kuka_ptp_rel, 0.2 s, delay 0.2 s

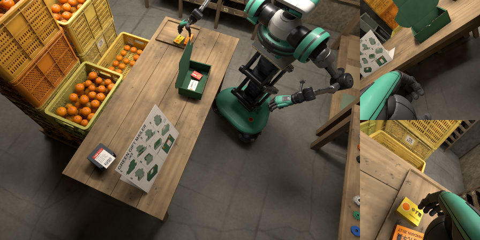R joints 60 107 -81 115 53 -64 96, 321 -568 115, -5 8 -100, 33 -94 -9, 69, tips 15 4 124, 21 89 125, 4 89 126, -13 89 122, -27 91 109. L joints -35 46 40 138 82 -77 -34, 301 301 166, 1 0 -100, -65 76 0, 36, tips 15 -22 124, 21 -72 125, 4 -72 126, -12 -73 122, -28 -75 109. Torso joints 288. Base. Camera 1226 506 1409, -29 -35 -89, -79 62 1

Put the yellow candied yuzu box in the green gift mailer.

R: PTP_REL {A1 -0.16, A2 -0.28, A3 -0.04, A4 -0.80, A5 -0.62, A6 0.41, A7 0.35}
R: GRIP(69.7)
L: PTP_REL {A1 -0.12, A2 -0.19, A3 0.18, A4 0.06, A5 0.06, A6 -0.07, A7 -0.16}
L: GRIP(35.7)
